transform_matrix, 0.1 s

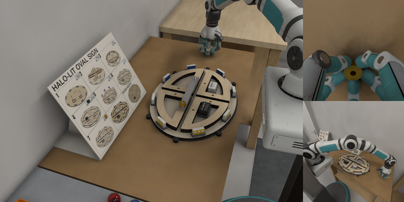R 393 -629 15, 0 0 -100, 95 -32 0, 22, tips 0 -19 146, 18 -6 146, 11 15 146, -11 16 147, -18 -6 146. Base. Camera 292 849 786, 22 -77 -60, -96 -27 -1
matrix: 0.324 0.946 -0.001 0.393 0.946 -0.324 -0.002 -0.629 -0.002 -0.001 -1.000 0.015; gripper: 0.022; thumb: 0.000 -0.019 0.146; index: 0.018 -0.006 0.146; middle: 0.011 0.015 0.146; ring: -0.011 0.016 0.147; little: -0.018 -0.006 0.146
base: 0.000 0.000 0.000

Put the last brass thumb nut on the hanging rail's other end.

matrix: 0.249 0.968 -0.002 0.393 0.968 -0.249 -0.001 -0.627 -0.001 -0.002 -1.000 0.038; gripper: 0.007; thumb: 0.000 -0.012 0.143; index: 0.007 -0.002 0.141; middle: 0.005 0.007 0.141; ring: -0.004 0.005 0.141; little: -0.008 -0.002 0.141
